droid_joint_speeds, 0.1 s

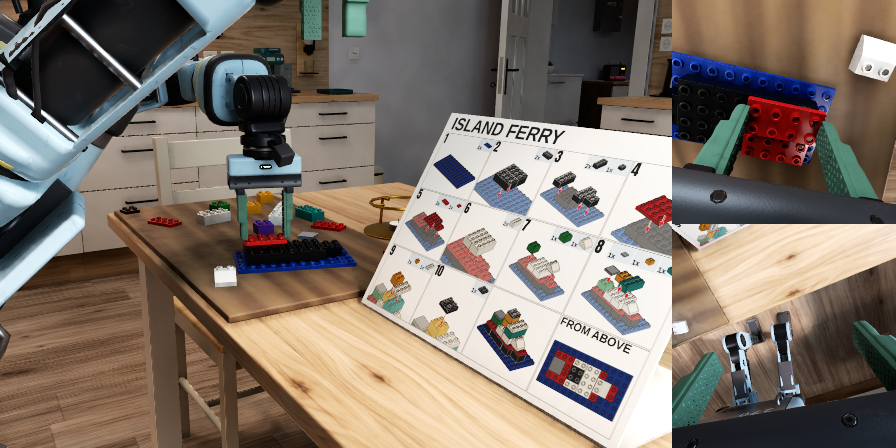R joints 167 39 -85 97 128 -115 68, 419 -199 371, 0 0 -100, 0 -100 0, 110. L joints 139 42 -99 122 98 -85 -19, 439 159 73, 0 0 -100, -99 13 0, 57. Torso joints 262. Base. Camera 190 -823 341, 34 91 -25, 94 -35 0

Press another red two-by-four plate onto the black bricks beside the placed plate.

[0.00, -0.01, 0.00, 0.00, 0.00, 0.00, 0.00, 0.00, -0.08, 0.06, -0.04, 0.01, -0.10, 0.04, -0.04, 0.59, 0.000, 0.000, 0.000, 0.00]
